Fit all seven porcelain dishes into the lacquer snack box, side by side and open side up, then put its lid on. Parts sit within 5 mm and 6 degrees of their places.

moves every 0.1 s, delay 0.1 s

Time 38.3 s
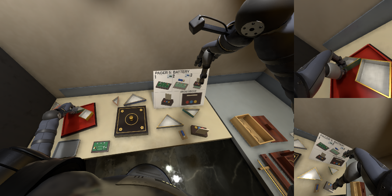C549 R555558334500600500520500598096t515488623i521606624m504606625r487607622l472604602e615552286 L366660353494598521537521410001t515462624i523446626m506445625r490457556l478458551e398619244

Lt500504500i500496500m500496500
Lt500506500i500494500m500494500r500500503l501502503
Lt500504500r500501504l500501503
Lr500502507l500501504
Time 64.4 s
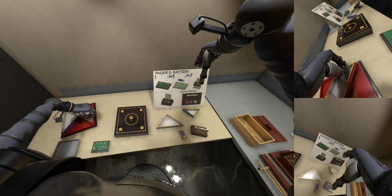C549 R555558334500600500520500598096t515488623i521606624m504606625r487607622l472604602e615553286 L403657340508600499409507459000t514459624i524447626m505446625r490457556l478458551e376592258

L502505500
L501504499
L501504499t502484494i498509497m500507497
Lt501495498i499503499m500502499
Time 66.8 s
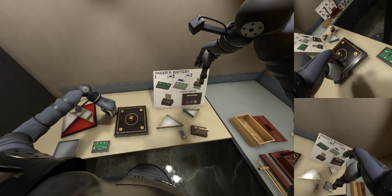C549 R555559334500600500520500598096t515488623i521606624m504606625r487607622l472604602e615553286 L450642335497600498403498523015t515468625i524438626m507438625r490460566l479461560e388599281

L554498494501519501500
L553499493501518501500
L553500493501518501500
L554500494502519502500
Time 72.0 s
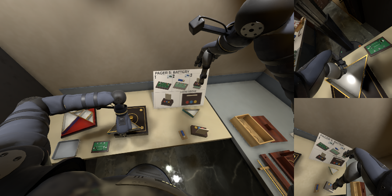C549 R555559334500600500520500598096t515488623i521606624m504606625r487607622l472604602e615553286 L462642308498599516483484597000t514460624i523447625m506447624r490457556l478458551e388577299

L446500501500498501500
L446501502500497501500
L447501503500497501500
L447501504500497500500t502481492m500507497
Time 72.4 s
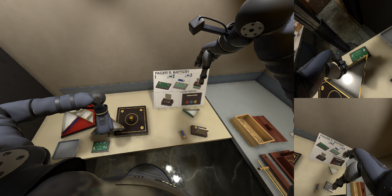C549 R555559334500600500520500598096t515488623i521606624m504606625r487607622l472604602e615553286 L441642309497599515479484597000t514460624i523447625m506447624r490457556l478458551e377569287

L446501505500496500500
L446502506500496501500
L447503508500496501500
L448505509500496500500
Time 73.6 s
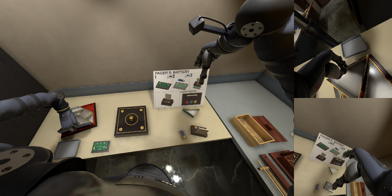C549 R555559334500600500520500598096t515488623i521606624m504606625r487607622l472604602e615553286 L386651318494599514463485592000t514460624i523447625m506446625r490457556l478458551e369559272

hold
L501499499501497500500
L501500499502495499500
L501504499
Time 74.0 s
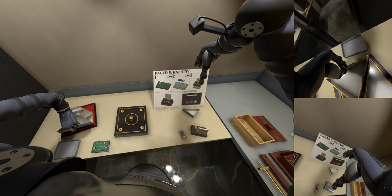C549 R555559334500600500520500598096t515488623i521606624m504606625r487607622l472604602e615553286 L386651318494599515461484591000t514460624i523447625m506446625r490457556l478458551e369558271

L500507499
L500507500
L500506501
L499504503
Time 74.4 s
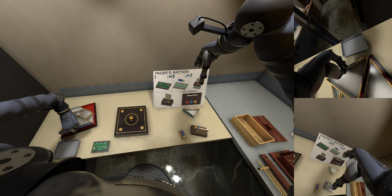C549 R555559334500600500520500598096t515488623i521606624m504606625r487607622l472604602e615553286 L386654318494599515459484590000t514460624i523447625m506446625r490457556l478458551e369559272

L498502505
L499502504
L500504502
L500505500
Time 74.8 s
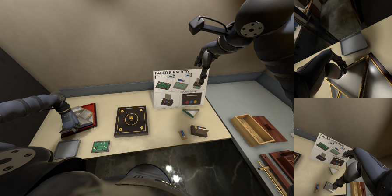C549 R555559334500600500520500598096t515488623i521606624m504606625r487607622l472604602e615553286 L386656320494599515459484590000t514460624i523447625m506446625r490457556l478458551e370561274

L500506499
L501505499
L501504498
L500504498
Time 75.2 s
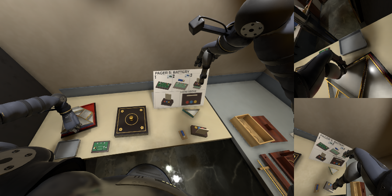C549 R555559334500600500520500598096t515488623i521606624m504606625r487607622l472604602e615553286 L386658320494599515459484590000t514460624i523447625m506446625r490457556l478458551e370562274

L500504499t501486495i499508497m500505498
Lt500495498i500502499m500502499
Lt500501500i500499500m500499500
Lt500502500i500498500m500498500
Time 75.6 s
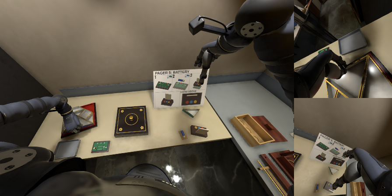C549 R555559334500600500520500598096t515488623i521606624m504606625r487607622l472604602e615553286 L386660319494599515459484590000t514461624i523447625m506446625r490457556l478458551e371562274

Lt500502500i500496500m500496500
Lt500503500i500496500m500496500
Lt501505500i500494500m500495500r500502503l500502504
Li500495500m500496500r500503504l500501503
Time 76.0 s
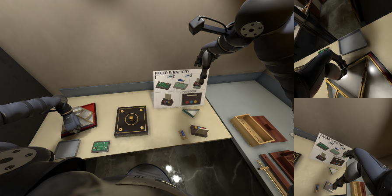C549 R555559334500600500520500598096t515488623i521606624m504606625r487607622l472604602e615553286 L386660319494599516459484590007t514465624i523443625m506442625r490457556l478458551e370562274

Lr500500505l501502505
L500499500r500501503l500500503
L500491500r500500502l500500503
L502480500499499500500r500500502l500500502
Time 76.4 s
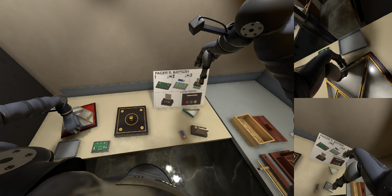C549 R555559334500600500520500598096t515488623i521606624m504606625r487607622l472604602e615553286 L386660319494599515459484590014t515468624i523438625m506439625r490459561l478460556e370562274

L514474502498494500500r500500502
L531472505497487500500r500500502l501500501
L543477507496484500500r500500502l501500501
L550485509496484499500r500500502
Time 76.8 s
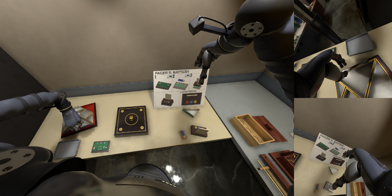C549 R555559334500600500520500598096t515488623i521606624m504606625r487607622l472604602e615553286 L392649320493599512450486586015t515468624i523438625m506438625r490459564l478460558e370559273

L553491509496485499500l500501501e506506517
L553494509496485499500e508508519
L553495510497485499500
L553496508496486498500
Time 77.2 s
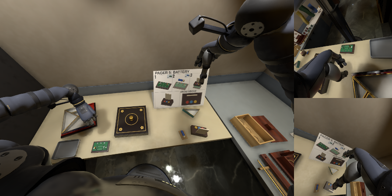C549 R555558334500600500520500598096t515488623i521606624m504606625r487607622l472604602e615552286 L418644324491600503429492570015t515468624i523438625m506438625r490459565l478461559e373564281

L553496508497486498500
L553497508497486498500
L552498509497486498500
L553498509498486498500
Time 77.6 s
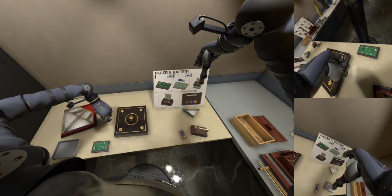C549 R555558334500600500520500598096t515488623i521606624m504606625r487607622l472604602e615552286 L442642328494600496416497554015t515468624i523438625m506438625r490459566l478461559e379570291

L553499508498487498500e517510521
L552499508498487497500
L552499509498487497500
L552500508498487497500
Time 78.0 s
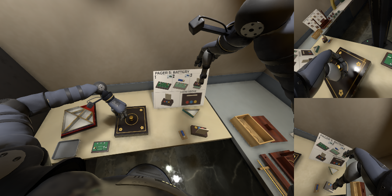C549 R555559334500600500520500598096t515488623i521606624m504606625r487607622l472604602e615553286 L466642331498600492407501536015t515468624i523438625m506438625r490459566l478461559e388576300

L552499508498486497500
L552499508498486497500e525510520
L553500508498487497500e526508520
L552501508499487497500e529509519
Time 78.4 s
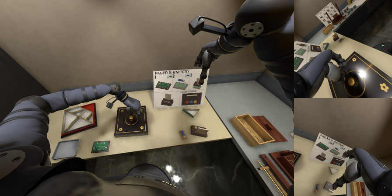C549 R555559334500600500520500598096t515488623i521606624m504606625r487607622l472604602e615553286 L486642334503599488402505518015t515468624i523438625m506438625r490459566l478461559e396580307

L552501508499487497500e530509517
L552501508499487497500
L552501508499486497500
L552502508499486497500
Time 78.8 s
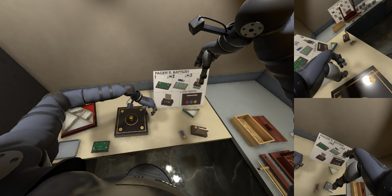C549 R555559334500600500520500598096t515488623i521606624m504606625r487607622l472604602e615553286 L513642338510598486401510495015t515468624i523438625m506438625r490459566l478461559e414585316

L552502508500486497500
L551502508500486496500e537506511
L551503508500486496500
L552504508500486497500
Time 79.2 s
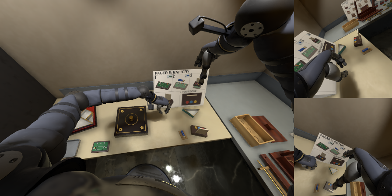C549 R555559334500600500520500598096t515488623i521606624m504606625r487607622l472604602e615553286 L534643341517598487404514477015t515468624i523438625m506438625r490459566l478461559e427587320

L552505508501486497500
L551506509501486496500
L551507508501485496500
L551509508501484496500
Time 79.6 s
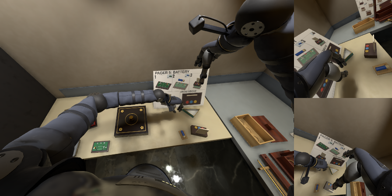C549 R555558334500600500520500598096t515488623i521606624m504606625r487607622l472604602e615552286 L560645345526596491413519455015t515468624i523438625m506438625r490459566l478461559e452595319

L550513507501484496500
L547518507502484497500e552510481
L534520506502486497500e541503485
L519520504502490498500e526503487
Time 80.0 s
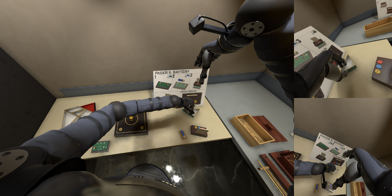C549 R555558334500600500520500598096t515488623i521606624m504606625r487607622l472604602e615552286 L582651348533595498427524436015t515468624i523438625m506438625r490459566l478461559e473599312

L507515502501494499500e513504492
hold
hold
hold
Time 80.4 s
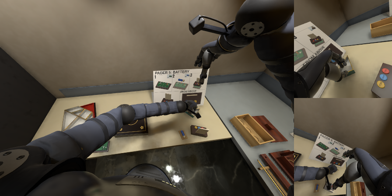C549 R555558334500600500520500598096t515488623i521606624m504606625r487607622l472604602e615552286 L586655348534594501432526431015t515468624i523438625m506438625r490459566l478461559e477600310

hold
hold
L499507501
L499514501
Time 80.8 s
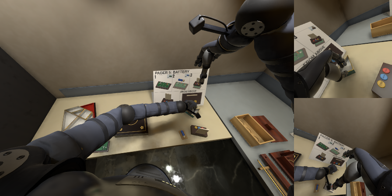C549 R555558334500600500520500598096t515488623i521606624m504606625r487607622l472604602e615552286 L586655348534594501432526431015t515468624i523438625m506438625r490459566l478461559e477600310

L500516500
L500514500501500500500t500496500i500503500m500503500
L500511500t500495500i500504500m500504500
L500508500t500495500i500504500m500504500
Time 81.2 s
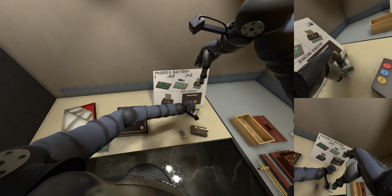C549 R555558334500600500520500598096t515488623i521606624m504606625r487607622l472604602e615552286 L586662349534594502432526431013t515467624i523439625m506439625r490459566l478461559e479602307

L499504500t500495500i500504500m500504500
L499502500t500495500i500504500m500504500
Lt500495500i500505500m500505500
Lt500500499i500501500m500502500
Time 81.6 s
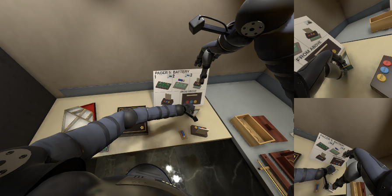C549 R555558334500600500520500598096t515488623i521606624m504606625r487607622l472604602e615552286 L586664349534594502432526431001t515461625i524444626m506445625r490459566l478461559e480602306

Lt501492497i499503498m500503498
Lt502484494i498506497m499506496r500500497l501500498
L500499500t502479491i498509496m499508495
L500491500t502481493r500500497l501499497
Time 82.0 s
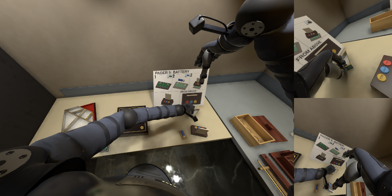C549 R555558334500600500520500598096t515488623i521606624m504606625r487607622l472604602e615552286 L585664349534594502432526431000t515459624i523445625m506445625r490459564l479461558e479603306

L499482500500499500500t502482493r500500497e493494508
L493471500500496500500l500500498e485490515
L485463500500492500500r500500497l500500498e476488519
L472463500500488500500e467494517
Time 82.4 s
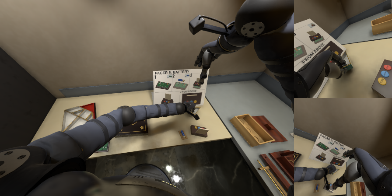C549 R555559334500600500520500598096t515488623i521606624m504606625r487607622l472604602e615553286 L584657349534594503434526429000t515458624i523445625m506445625r490459561l479460556e476600310

L460467499500486500500r500499497l500499498e460501511
L452473500500485500500
L449479500499485500500m499509496r500499498l500499498
L448484500499485500500e460505500
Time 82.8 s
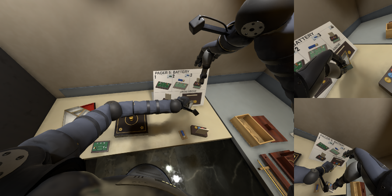C549 R555559334500600500520500598096t515488623i521606624m504606625r487607622l472604602e615553286 L565641349532594511452526416000t515458624i523445625m506445625r490459558l479459553e455601315

L448487500500485501500r499499499l500499498e462503498
L447489500500485501500e463503496
L446491499500485500500e463503494
L446492500500485500500e463502492
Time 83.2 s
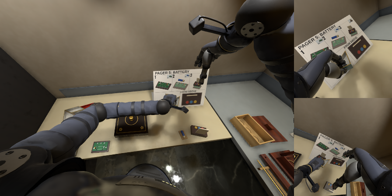C549 R555559334500600500520500598096t515488623i521606624m504606625r487607622l472604602e615553286 L542635350529594518473526407000t515458624i523445625m506446625r490458556l478458551e437602313

L446493500500486501500e464501491
L446494500500486501500e465499490
L445495500499485501500e465498489
L445496501499484500500e466496487
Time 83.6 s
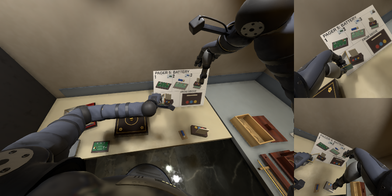C549 R555559334500600500520500598096t515488623i521606624m504606625r487607622l472604602e615553286 L521633350525594523491526404000t515458624i523445625m506446625r490458556l478458551e425602310

L446497501500484500500e467495486
L446496501500485501500e467494486
L445497501500485501500e468492485
L446498501500484501500e469490484
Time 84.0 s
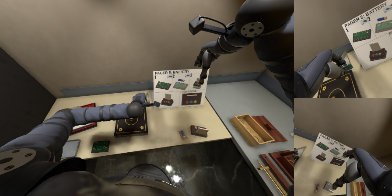C549 R555558334500600500520500598096t515488623i521606624m504606625r487607622l472604602e615552286 L493630351519594529517526405000t515458624i523445625m506446625r490458556l478458551e406599303

L446498501500484500500e470488483
L446498501500484500500e471487483
L446498502500483501500t501483493m500509495r500499499e473482486
L446498503500483501500e475480486
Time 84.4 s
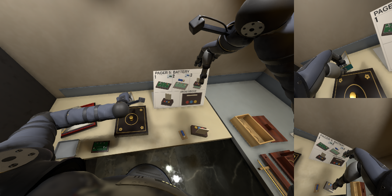C549 R555558334500600500520500598096t515488623i521606624m504606625r487607622l472604602e615553286 L472629351512594532537526411000t515458624i523445625m506446625r490458556l478458551e396595297

L447499503500483500500e476481484
L447500502500482500500e479483484
L447500503500481501500e481484485
L447500504499481501500e484484487
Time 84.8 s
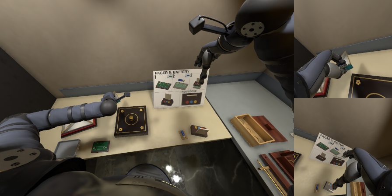C549 R555559334500600500520500598096t515488623i521606624m504606625r487607622l472604602e615553286 L445629353502594534562526426000t515458624i523445625m506446625r490457556l478458551e383584288

L447500505499480500500e486484488
L447501506500479500500e490487490
L447502507500477501500e493491493
L448503508500475501500e497496498
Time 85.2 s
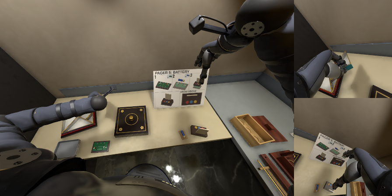C549 R555559334500600500520500598096t515488623i521606624m504606625r487607622l472604602e615553286 L424630355493594533580525445000t515458624i523445625m506446625r490457556l478458551e379579284

L449505510500473501500e501501502
L454507513500471501500e507508508
L460510515500470500500e514514515
L471515517500470500500
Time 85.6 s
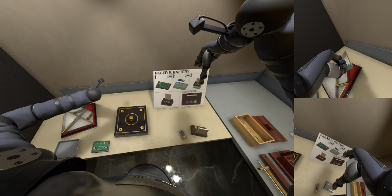C549 R555559334500600500520500598096t515488623i521606624m504606625r487607622l472604602e615553286 L398633360479594526596525487000t515458624i523445625m506446625r490457556l478458551e381581287

L483521518500470501500
L497528517500473501500
L506533514500478501500
L507529509500486501500
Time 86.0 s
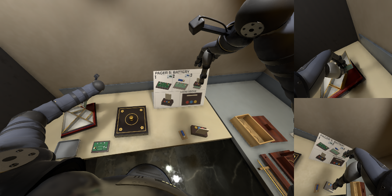C549 R555559334500600500520500598096t515488623i521606624m504606625r487607622l472604602e615553286 L391642366471594515594525525000t515458624i523445625m506446625r490457556l478458551e392590296

L505520503500493501500
L502510500501497500500
hold
hold
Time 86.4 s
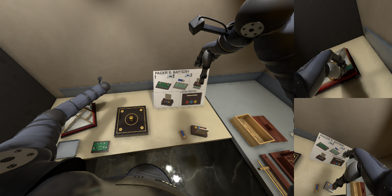C549 R555559334500600500520500598096t515488623i521606624m504606625r487607622l472604602e615553286 L393651369468594511589525539000t515458624i523445625m506446625r490457556l478458551e402596301

hold
L501501501497500500500
L502503501494499499500
L502506501
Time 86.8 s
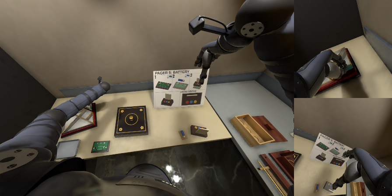C549 R555559334500600500520500598096t515488623i521606624m504606625r487607622l472604602e615553286 L393652369468594509589526538000t515458624i523445625m506446625r490457556l478458551e402596301

L500507500
L500507500
L500506500
L500504498
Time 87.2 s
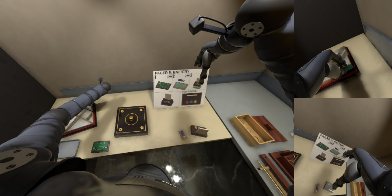C549 R555559334500600500520500598096t515488623i521606624m504606625r487607622l472604602e615553286 L394655369469595506589526538000t515458624i523445625m506446625r490457556l478458551e405597303

L499503496
L499503497
L499504499
L500505500
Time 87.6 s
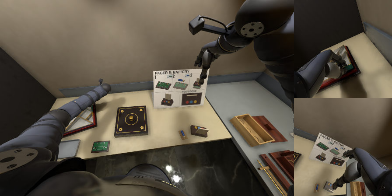C549 R555559334500600500520500598096t515488623i521606624m504606625r487607622l472604602e615553286 L393657368469595506589527538000t515458624i523445625m506446625r490457556l478458551e405598302

L501506500e501499502
L501505501
L501504502
L501504502
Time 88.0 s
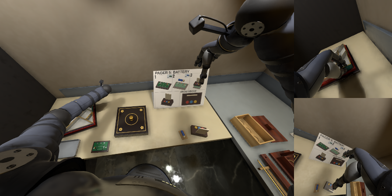C549 R555558334500600500520500598096t515488623i521606624m504606625r487607622l472604602e615552286 L393659368469595506589527538000t515458624i523445625m506446625r490457556l478458551e406598303

L501504501t500487495i499507497m499507496
Lt500496499i500502500m500503499
L501501500t500501500i500499500m500499500
Lt500503500i500498500m500499500
